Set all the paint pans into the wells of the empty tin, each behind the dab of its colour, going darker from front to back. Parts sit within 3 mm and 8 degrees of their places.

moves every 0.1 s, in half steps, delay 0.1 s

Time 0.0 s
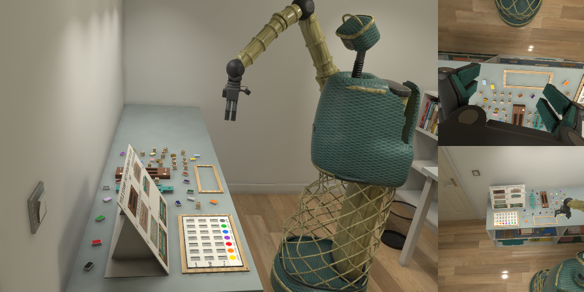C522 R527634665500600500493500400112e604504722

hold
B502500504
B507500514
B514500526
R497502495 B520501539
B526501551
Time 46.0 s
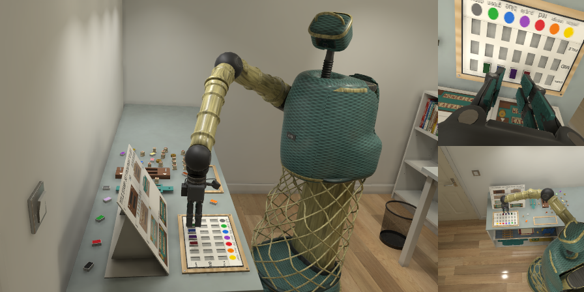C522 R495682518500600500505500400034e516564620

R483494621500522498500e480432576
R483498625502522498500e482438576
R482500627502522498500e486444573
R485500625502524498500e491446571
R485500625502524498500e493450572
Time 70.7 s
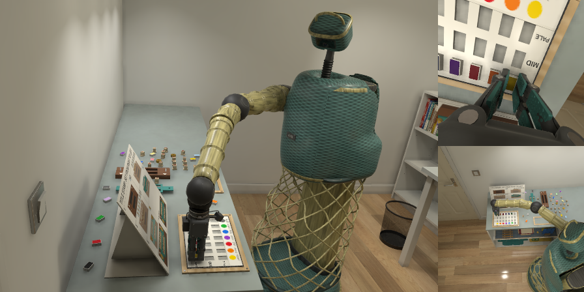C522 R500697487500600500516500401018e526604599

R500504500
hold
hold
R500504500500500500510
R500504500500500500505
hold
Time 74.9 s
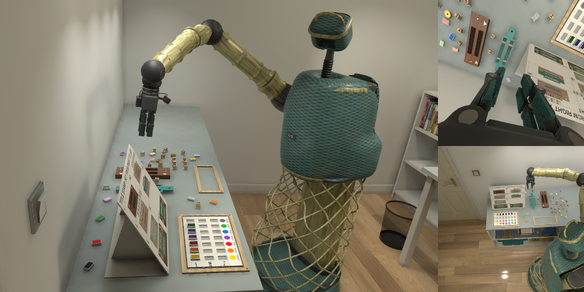C522 R434631582489599500525503403034e492543687

R391562537e464558499
R399574530501498504500e463564491
R410584522e468566486
R424594516499498504500e469568482
R437600511499498506500e471568480
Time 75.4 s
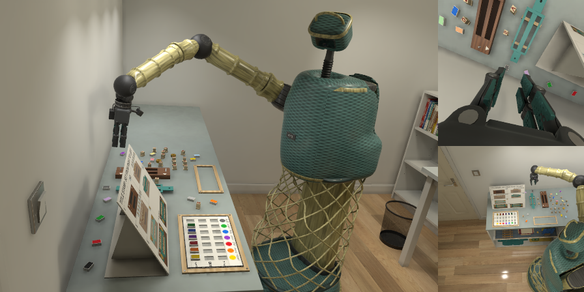C522 R409649590487599500527504404034e484557685

R454600506e477562481
R467598504501498504500e481560480
R478588500e485552481
R486582497499498504500e488544486
R493570497e492536490
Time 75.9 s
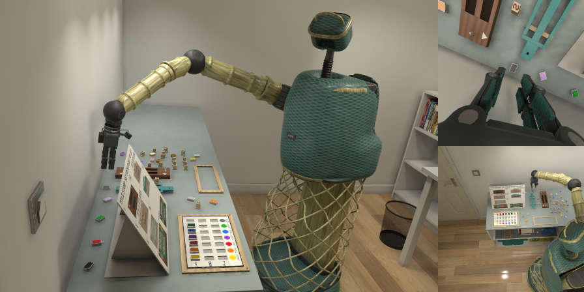C522 R398675592485599501528505404034e478575680

R498560500e493532495
R498546498500500502500
R500536498
R502524498
R502516500
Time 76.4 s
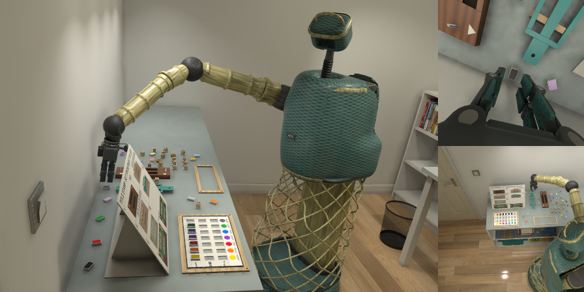C522 R397689592484599500529505404034e476583677

R500508500
R500504500
hold
hold
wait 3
R501512496498504500493
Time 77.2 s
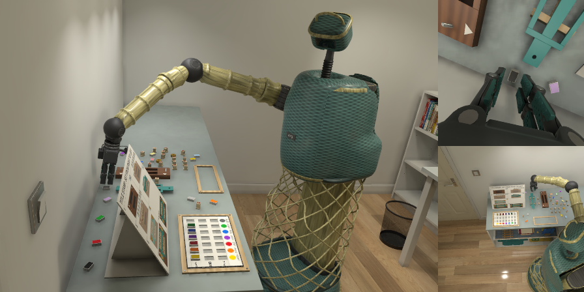C522 R397691592484599500529505404034e476584677

R501526496498508500500
R501532496498506500500
R500528498498504500500
R502520500
R502510500
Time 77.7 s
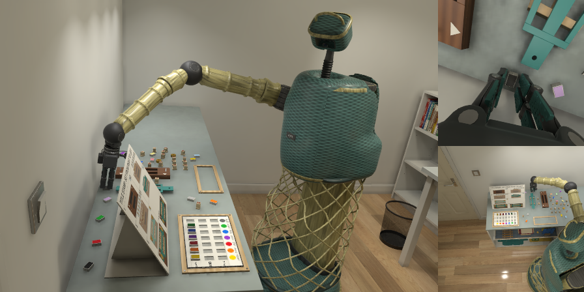C522 R397698591484599499524503403027e475588675

hold
hold
R500500500500500500473
hold
hold
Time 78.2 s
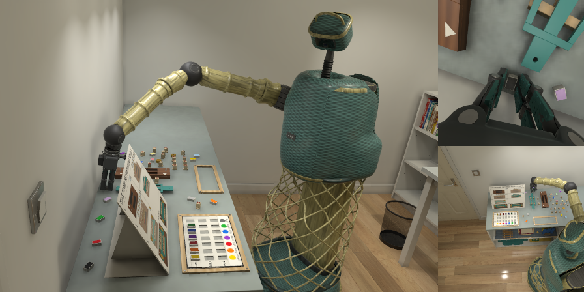C522 R397699591484599499524503403024e475588675

hold
hold
hold
R502492498
R502484498e499494504
R500474500e500490508
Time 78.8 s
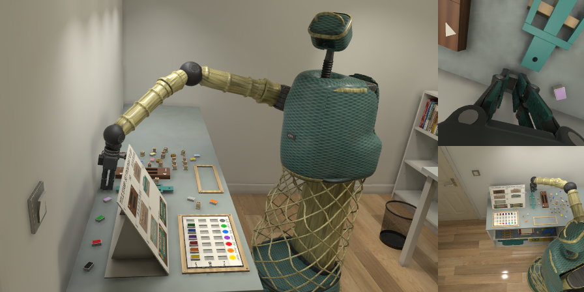C522 R397698591484599499524503403018e475588675

R502466500e502482509
R506452501e504470511
R509440504e507460518
R521430510e509448526
R534428516e510440532
